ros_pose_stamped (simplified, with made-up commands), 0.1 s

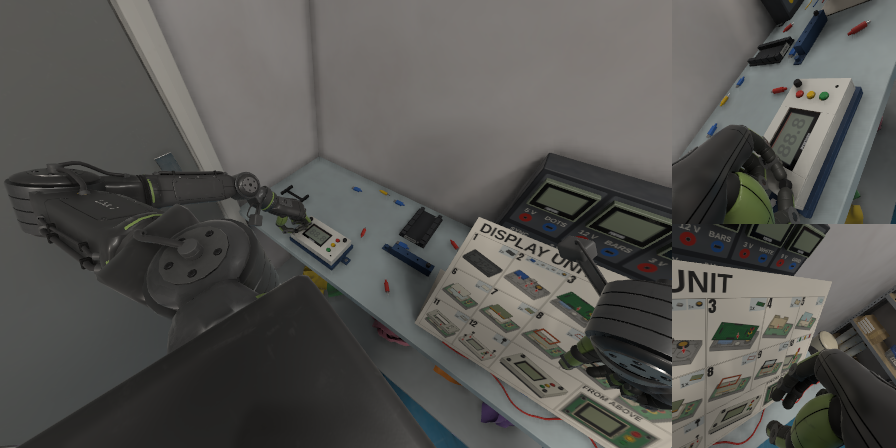R 403 -101 202, 0 0 -100, 76 -65 0, 19, tips 15 30 124, 24 64 125, 6 64 125, -10 41 66, -22 39 59. L 242 507 38, 1 -2 -100, -93 36 -2, 2, tips 18 -34 106, 18 -57 108, 7 -45 63, -10 -42 56, -22 -42 51. Base. Head 53 49. Camera 67 65 597, 39 53 -75, 80 -60 0
right_pose: {position: {x: 0.4031, y: -0.1009, z: 0.2024}, orientation: {x: -0.909, y: -0.418, z: -0.002, w: 0.002}}
right_gripper: {position: 0.0187}
right_thumb: {thumb_x: 0.0147, thumb_y: 0.0299, thumb_z: 0.1241}
right_index: {index_x: 0.0240, index_y: 0.0637, index_z: 0.1255}
right_middle: {middle_x: 0.0065, middle_y: 0.0636, middle_z: 0.1255}
right_ring: {ring_x: -0.0099, ring_y: 0.0405, ring_z: 0.0660}
right_little: {little_x: -0.0215, little_y: 0.0390, little_z: 0.0595}
left_pose: {position: {x: 0.2418, y: 0.5070, z: 0.0378}, orientation: {x: -0.567, y: 0.823, z: -0.010, w: 0.001}}
left_gripper: {position: 0.0018}
left_thumb: {thumb_x: 0.0177, thumb_y: -0.0342, thumb_z: 0.1059}
left_index: {index_x: 0.0184, index_y: -0.0573, index_z: 0.1077}
left_middle: {middle_x: 0.0067, middle_y: -0.0448, middle_z: 0.0629}
left_ring: {ring_x: -0.0104, ring_y: -0.0419, ring_z: 0.0565}
left_little: {little_x: -0.0216, little_y: -0.0416, little_z: 0.0513}
base: {forward: 0.0000, left: 0.0000, turn_left: 0.000}
head: {pan: 0.931, tilt: 0.849}

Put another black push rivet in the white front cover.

right_pose: {position: {x: 0.4032, y: -0.1008, z: 0.2023}, orientation: {x: -0.909, y: -0.418, z: -0.001, w: 0.002}}
right_gripper: {position: 0.0183}
right_thumb: {thumb_x: 0.0145, thumb_y: 0.0300, thumb_z: 0.1241}
right_index: {index_x: 0.0239, index_y: 0.0639, index_z: 0.1255}
right_ring: {ring_x: -0.0099, ring_y: 0.0404, ring_z: 0.0659}
right_little: {little_x: -0.0213, little_y: 0.0389, little_z: 0.0586}
left_pose: {position: {x: 0.2418, y: 0.5071, z: 0.0379}, orientation: {x: -0.567, y: 0.823, z: -0.010, w: 0.001}}
left_gripper: {position: 0.0000}
left_thumb: {thumb_x: 0.0177, thumb_y: -0.0342, thumb_z: 0.1054}
left_index: {index_x: 0.0184, index_y: -0.0568, index_z: 0.1072}
left_ring: {ring_x: -0.0106, ring_y: -0.0422, ring_z: 0.0562}
left_little: {little_x: -0.0212, little_y: -0.0416, little_z: 0.0512}
base: {forward: 0.0000, left: -0.0001, turn_left: 0.000}
head: {pan: 0.929, tilt: 0.848}
